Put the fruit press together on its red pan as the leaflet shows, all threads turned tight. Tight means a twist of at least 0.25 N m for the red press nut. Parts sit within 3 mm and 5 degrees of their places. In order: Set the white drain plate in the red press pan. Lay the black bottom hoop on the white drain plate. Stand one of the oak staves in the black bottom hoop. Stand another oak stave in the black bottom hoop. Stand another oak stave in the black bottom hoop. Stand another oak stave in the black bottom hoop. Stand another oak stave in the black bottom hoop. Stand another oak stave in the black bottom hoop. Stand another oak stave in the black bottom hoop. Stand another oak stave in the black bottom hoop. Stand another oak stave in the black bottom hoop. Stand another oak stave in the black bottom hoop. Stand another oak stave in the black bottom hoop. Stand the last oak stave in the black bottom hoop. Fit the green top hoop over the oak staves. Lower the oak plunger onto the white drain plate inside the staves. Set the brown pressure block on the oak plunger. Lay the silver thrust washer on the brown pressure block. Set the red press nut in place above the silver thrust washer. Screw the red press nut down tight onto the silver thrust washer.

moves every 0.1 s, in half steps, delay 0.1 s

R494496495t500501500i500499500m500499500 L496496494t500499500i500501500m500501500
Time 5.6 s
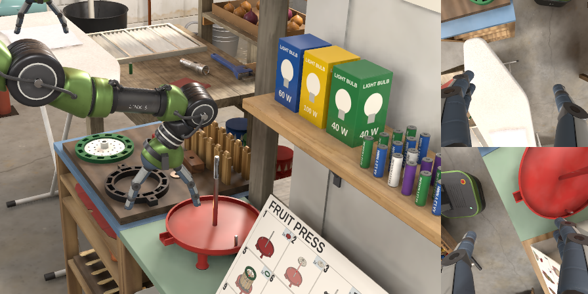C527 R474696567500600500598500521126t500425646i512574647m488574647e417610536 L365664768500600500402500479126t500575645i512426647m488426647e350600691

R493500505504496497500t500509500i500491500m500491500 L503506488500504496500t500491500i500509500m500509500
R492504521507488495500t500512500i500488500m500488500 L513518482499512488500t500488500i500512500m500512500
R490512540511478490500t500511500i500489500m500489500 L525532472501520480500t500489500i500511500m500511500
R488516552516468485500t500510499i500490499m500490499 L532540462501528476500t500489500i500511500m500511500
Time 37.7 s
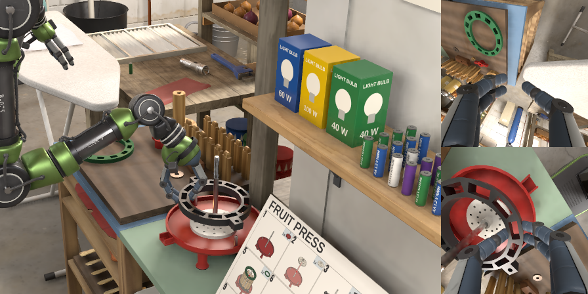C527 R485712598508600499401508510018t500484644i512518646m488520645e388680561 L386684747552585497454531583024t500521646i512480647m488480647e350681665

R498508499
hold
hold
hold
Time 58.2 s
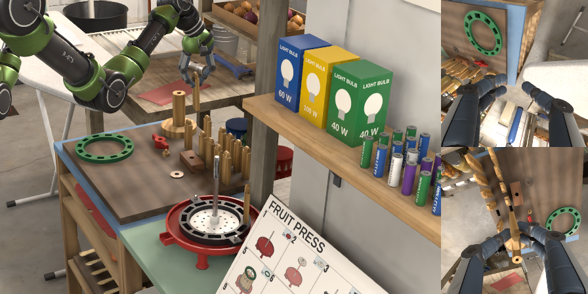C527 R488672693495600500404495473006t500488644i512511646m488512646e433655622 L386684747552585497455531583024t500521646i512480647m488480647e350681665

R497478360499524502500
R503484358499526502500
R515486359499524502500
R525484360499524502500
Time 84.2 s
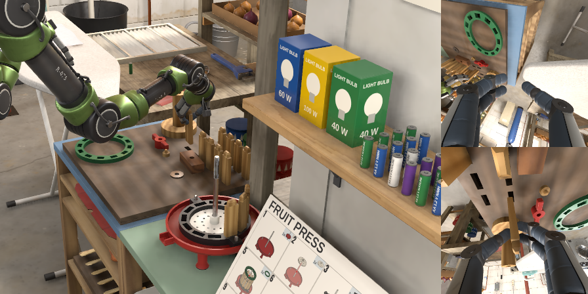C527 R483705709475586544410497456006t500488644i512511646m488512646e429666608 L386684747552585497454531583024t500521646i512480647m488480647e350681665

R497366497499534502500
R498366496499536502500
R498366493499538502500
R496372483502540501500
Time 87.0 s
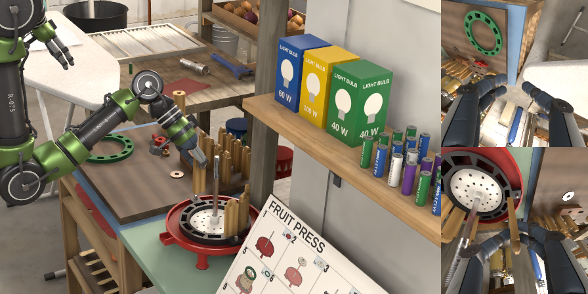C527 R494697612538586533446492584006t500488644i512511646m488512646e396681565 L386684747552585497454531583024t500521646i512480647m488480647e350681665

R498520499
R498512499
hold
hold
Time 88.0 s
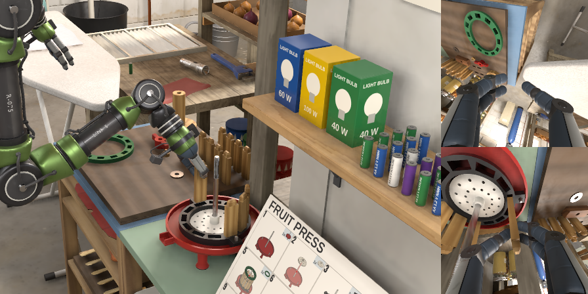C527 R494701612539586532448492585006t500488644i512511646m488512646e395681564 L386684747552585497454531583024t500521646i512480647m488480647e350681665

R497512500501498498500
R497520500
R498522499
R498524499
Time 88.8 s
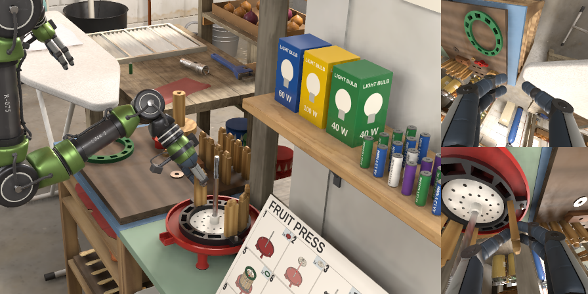C527 R494708612539586533447492584006t500488644i512511646m488512646e393681563 L386684747552585497454531583024t500521646i512480647m488480647e350681665

hold
Rt500517492i500483492m500484492
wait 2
R498498499t500509497i500491497m500492497
Rt500501500i500500501m500500501
R498496499t500499500i500502500m500502500
R498492499t500497500i500502500m500502500
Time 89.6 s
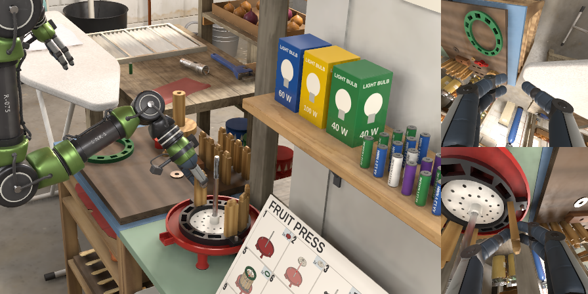C527 R494708612539586533447492584009t500487644i512512647m488513646e393681563 L386684747552585497454531583024t500521646i512480647m488480647e350681665

R498468499t500497499i500503499m500503499
R498440499
R498406499498494499500t500498500i500504500m500503500
R500384497497486500500t500498501
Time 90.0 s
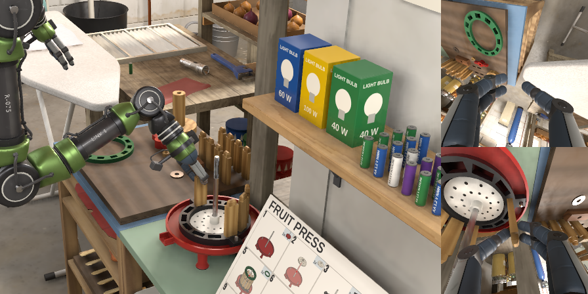C527 R494702612539586533447492584014t500484644i512515646m488516646e395681564 L386684747552585497454531583024t500521646i512480647m488480647e350681665

R500370497494478501500t500497502i500503501m500502501
R501366498493472502500m500502501
R501366498492468501500t500498501
R502366501492466501500i500501500
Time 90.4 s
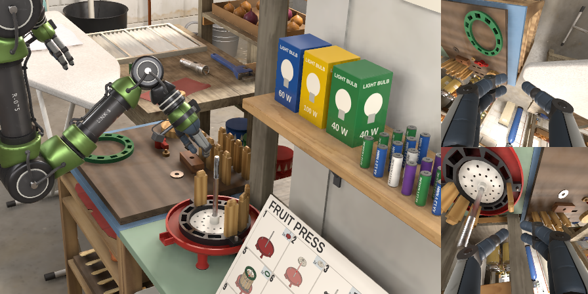C527 R494680612535587535436495577020t500481645i512518647m488518646e405681571 L386684747552585497454531583024t500521646i512480647m488480647e350681665

R503372515492464501500t500499500m500501500
R506382536492462501500
R512410570489460501500
R518440598489460501500
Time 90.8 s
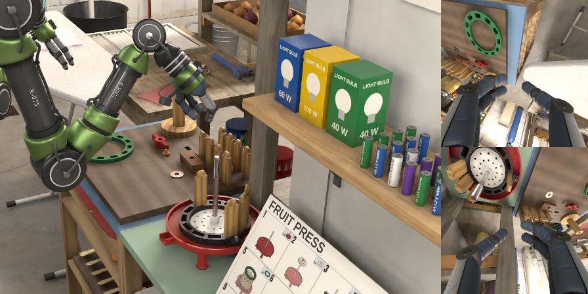C527 R495659616527589537421498562022t500480646i512519647m488519647e423677581 L386684747552585497454531583024t500521646i512480647m488480647e350681665

R518470619490462502500
R519488627492466501500
R521498629494468501500
R522500630494468501500
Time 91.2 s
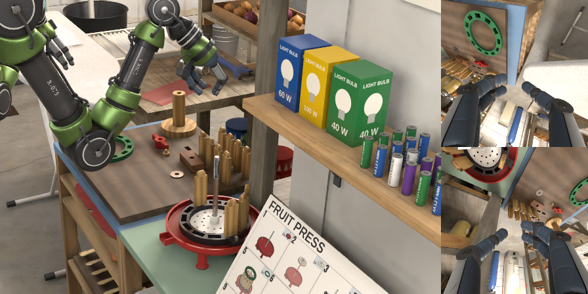C527 R498654636518592535410501543022t500480646i512519647m488519647e432671593 L386684747552585497454531583024t500521646i512480647m488480647e350681665

R522502630494468501500
R522502630493468499500
R522502630493468499500
R522502630494468501500
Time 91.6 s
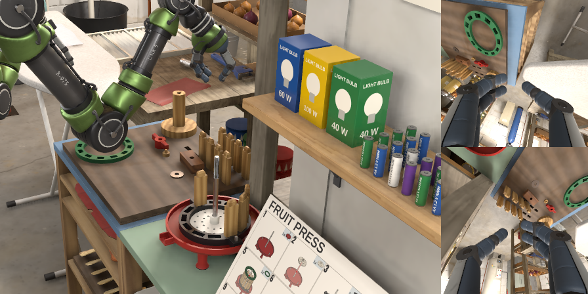C527 R502654658510594534403502525022t500480646i512519647m488519647e437664605 L386684747552585497454531583024t500521646i512480647m488480647e350681665

R521502629494468501500
R522504627494468501500
R522518624493466499500
R521536616492464501500
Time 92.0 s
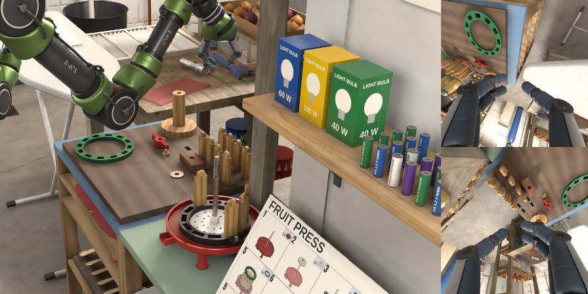C527 R506655681503595530400501506022t500480646i512519647m488519647e442655616 L386684747552585497454531583024t500521646i512480647m488480647e350681665

R516570591492462501500
R513596563492462501500
R509620530494462501500
R504630511494466501500
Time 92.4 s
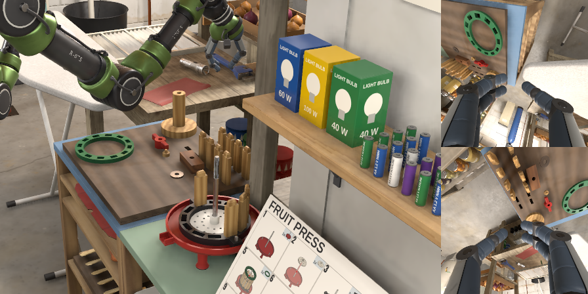C527 R508667697496597524401500483022t500480646i512519647m488519647e443651620 L386684747552585497454531583024t500521646i512480647m488480647e350681665

R501636498494468501500
R499636494494468501500
R500632497494468501500
R500628497494470501500
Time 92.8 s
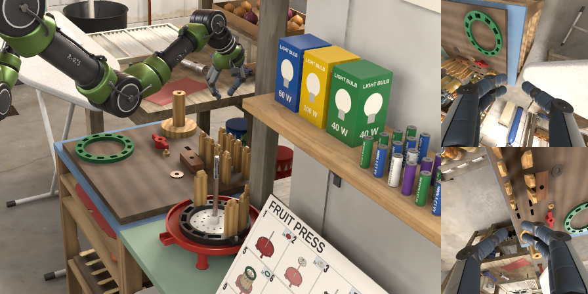C527 R508690697491598519407498464022t500480646i512519647m488519647e442654617 L386684747552585497454531583024t500521646i512480647m488480647e350681665

R498612499494476501500
R500596497496482499500
R500578497498490499500
R498566496
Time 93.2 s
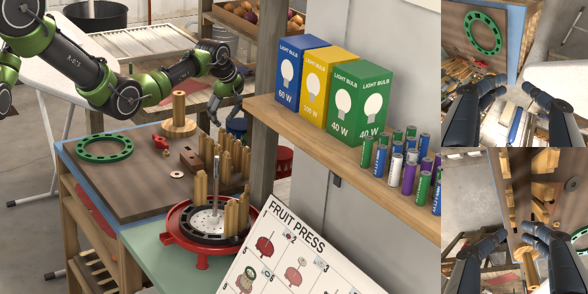C527 R509709698488598513413496451022t500480646i512519647m488519647e442654616 L386684747552585497454531583024t500521646i512480647m488480647e350681665

R498550496
R498536496
R500520497
R500510497
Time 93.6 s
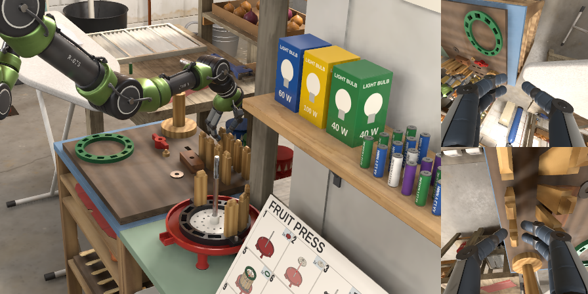C527 R508718697488598513413496450022t500480646i512519647m488519647e443654616 L386684747552585497454531583024t500521646i512480647m488480647e350681665

R500504497
hold
hold
hold
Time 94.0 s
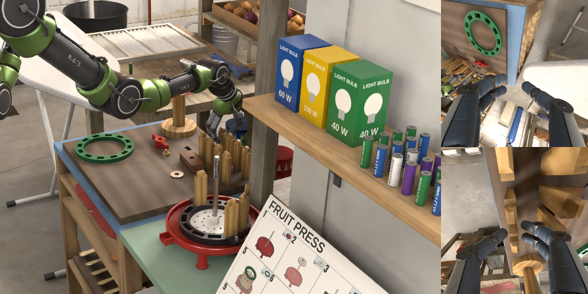C527 R509719697488598513413497450022t500480646i512519647m488519647e443654617 L386684747552585497454531583024t500521646i512480647m488480647e350681665

R498496499t500505500i500495500m500495500
hold
R498494499t500505500i500495500m500495500
R498494496i500498500m500498500
R498494496t500508497i500494498m500494498
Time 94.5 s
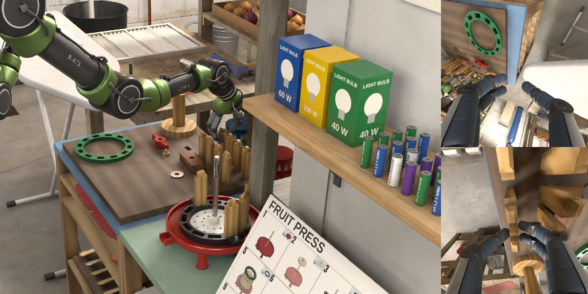C527 R509719698489598514413497450012t500485646i512514647m488514647e443654617 L386684747552585497454531583024t500521646i512480647m488480647e350681665

R498492496t500502500i500497500m500497500
R500474497t500506498i500494498m500495498
R500450497500502500500t500513495i500489496m500490496
R500420497500508500500t500517491i500487494m500487494
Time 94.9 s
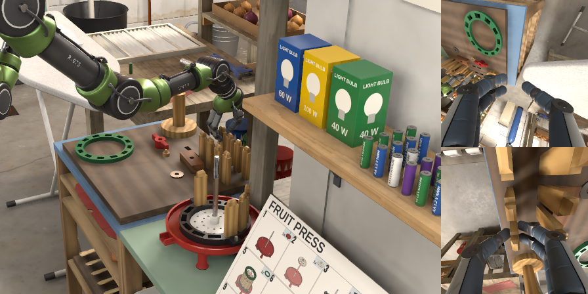C527 R509715697489598514413497451008t500487645i512512647m488512646e442654616 L386684747552585497454531583024t500521646i512480647m488480647e350681665

R498396496500514500500t500514493i500489495m500489496
R497378497500520503500t500513494
R497370495500524503500
R490370481500528503500t500513494i500487495m500488495
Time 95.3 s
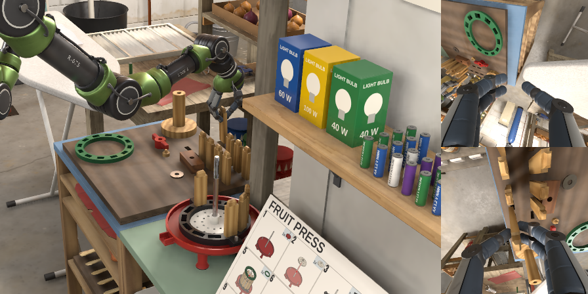C527 R508696697489598515408496460007t500488644i512512646m488512646e442654617 L386684747552585497454531583024t500521646i512480647m488480647e350681665

R479382459499532502500
R461416428499534502500
R447456401499532502500
R438492384500530503500
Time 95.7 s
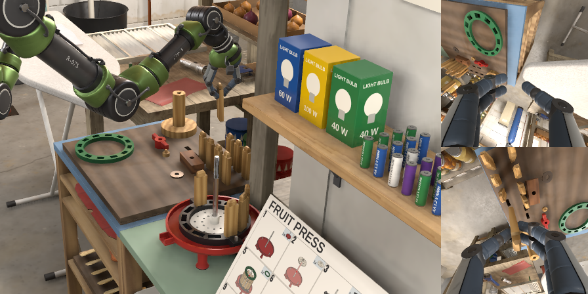C527 R503680688492598517403496478007t500488644i512512646m488512646e439658614 L386684747552585497455531583024t500521646i512480647m488480647e350681665

R436512377500528503500
R436522377499526504500
R434524378497526503500
R434524378497526503500
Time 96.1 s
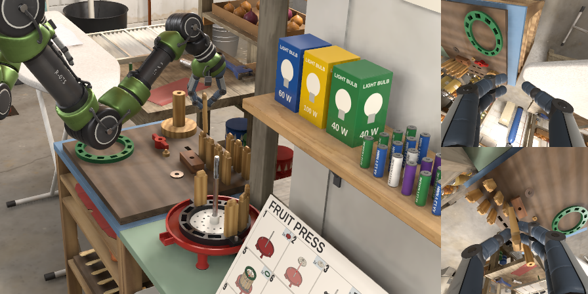C527 R493683668494598519400495494007t500488644i512512646m488512646e429670600 L386684747552585497455531583024t500521646i512480647m488480647e350681665

R433524377499526502500
R434526376499524502500
R436526377499522502500
R439526377497520503500
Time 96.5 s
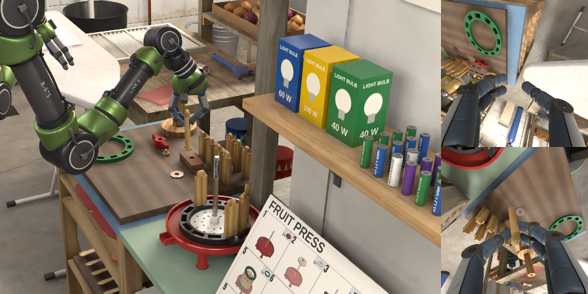C527 R482686647496598520401494509007t500488644i512512646m488512646e416677585 L386684747552585497455531583024t500521646i512480647m488480647e350681665

R444524373497520503500
R451524371499524502500
R464522371499528502500
R489520375500534503500
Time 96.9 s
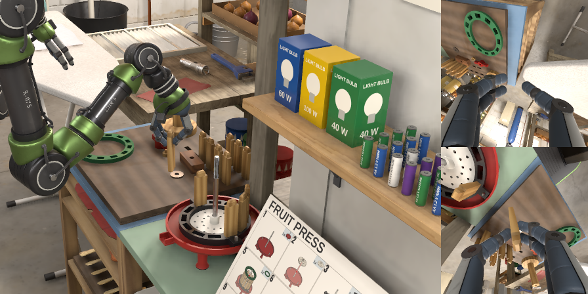C527 R473691626498598520403493523007t500488644i512512646m488512646e403681570 L386684747552585497455531583024t500521646i512480647m488480647e350681665

R520516384499538504500
R561512405500536503500
R585512425499530502500
R579522451497522500500
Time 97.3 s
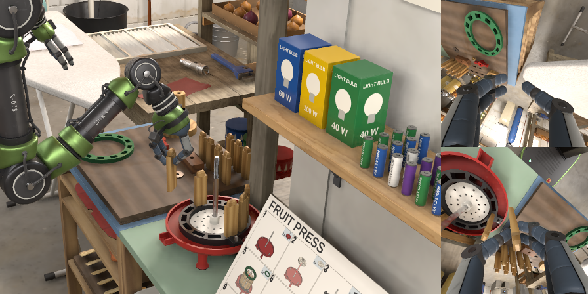C527 R480693609500598521410491542007t500488644i512512646m488512646e400681568 L386684747552585497455531583024t500521646i512480647m488480647e350681665

R553536471497516500500
R521538487498510499500
R505532494
R497522497
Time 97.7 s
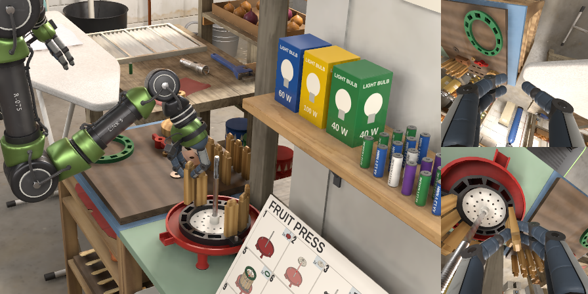C527 R487699605501598520413491549007t500488644i512512646m488512646e402681568 L386684747552585497454531583024t500521646i512480647m488480647e350681665

R497514500
hold
R500502500
hold
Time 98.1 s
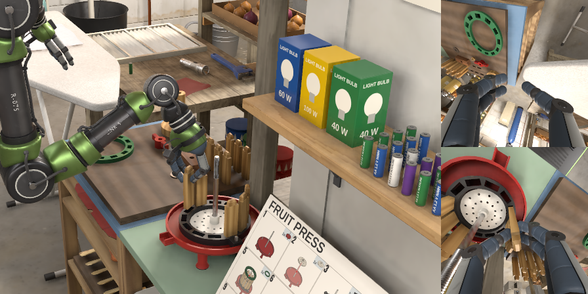C527 R487701605502598520413492549007t500488644i512512646m488512646e401681568 L386684747552585497454531583024t500521646i512480647m488480647e350681665

hold
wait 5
Rt500512495m500487495
hold
hold
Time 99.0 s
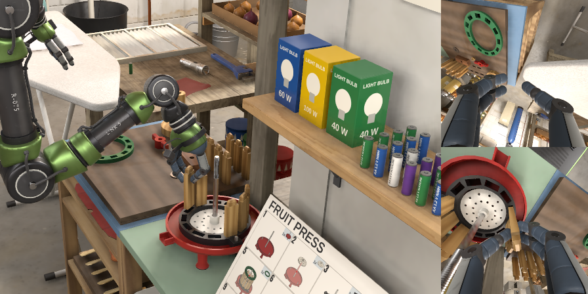C527 R487701605502598520413492549007t500488644i512512646m488512646e401681568 L386684747552585497454531583024t500521646i512480647m488480647e350681665

R500502500500502503500
R500506503500504503500
R502510501500504503500
R500510500t500512495i500488495m500489495
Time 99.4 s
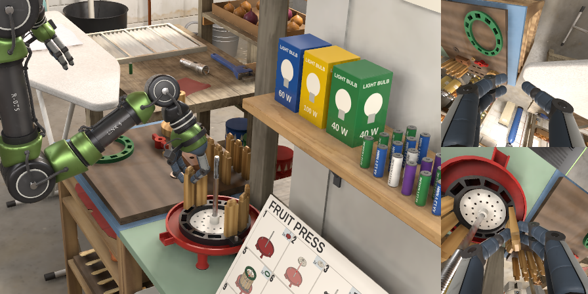C527 R487702606501598520414491550007t500488644i512512646m488512646e402681568 L386684747552585497454531583024t500521646i512480647m488480647e350681665

R498514499
R497518497
R497524497
R498524499
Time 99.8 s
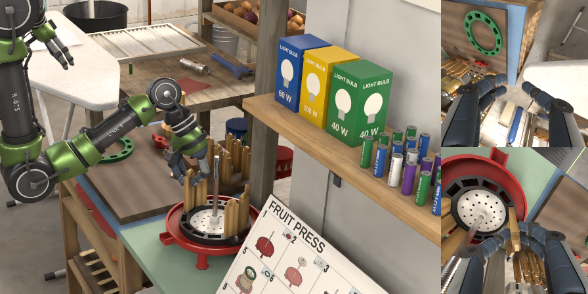C527 R487704606500598520414490551007t500488644i512512646m488512646e400681568 L386684747552585497454531583024t500521646i512480647m488480647e350681665

R498520499
R498512499
R498506499
hold
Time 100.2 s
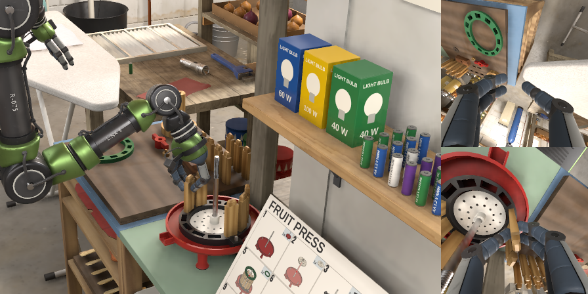C527 R488708606501598520414490550007t500488644i512512646m488512646e400681567 L386684747552585497454531583024t500521646i512480647m488480647e350681665

hold
R498500499t500506498i500494498m500494498 L522500482501508498500t500499500i500501500m500501500
R498498499t500499500i500499500m500499500 L548500467504516498500
Rt500498500i500501500m500501500 L579502448505526497500
R500492497t500498500i500503500m500503500 L596502437505532497500
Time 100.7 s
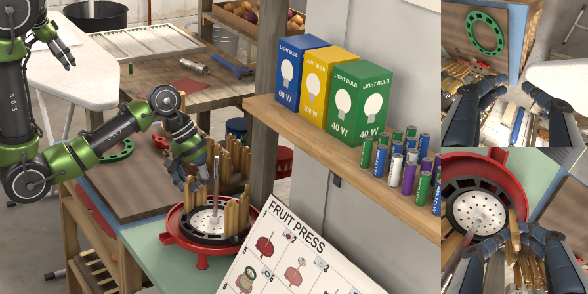C527 R487708606501598520414490551009t500486645i512512647m488512646e400681567 L390684744553585495459530586023t500520645i512481647m488481647e349681663

R498470499t500497500i500504500m500504500 L607502430505536497500
R498442496503502500500t500496500i500505500m500505500 L608502429507536495500
R498424490504510498500t500496500i500504500 L608502429507536495500
R496422476508518499500i500503500 L610502427507536495500
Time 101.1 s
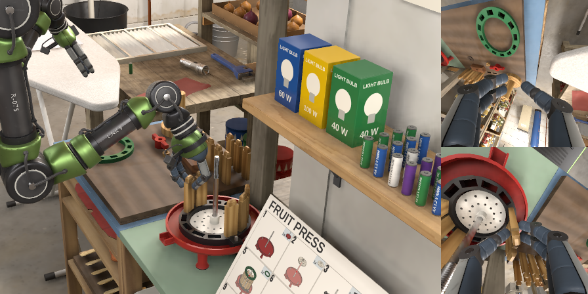C527 R487702605501598520415490551017t500483645i512517647m488517646e402681568 L409685732552584488478527594022t500520645i512481647m488481647e347681661

R495438444513526497500t500498500 L610502427507536495500
R493458408515530497500m500501500 L611502428507538495500
R490474380515534497500 L611502428505538494500
R487480368515536497500 L612502427505538494500
